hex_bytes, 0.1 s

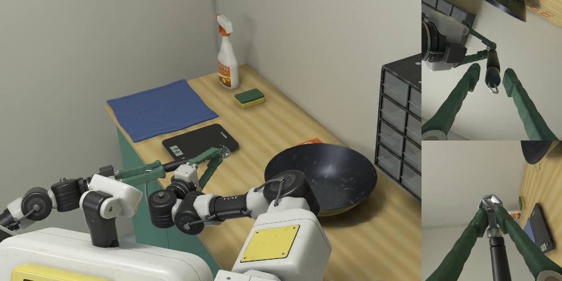R -63 1094 1567, 52 -1 85, 5 100 -2, 12. L -220 1102 1532, 96 -6 29, -26 29 92, 40. Camera 1310, -4 55 83, 100 7 0

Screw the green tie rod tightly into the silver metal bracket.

801800800800800800FEF7F67FD8008037F05CAADD
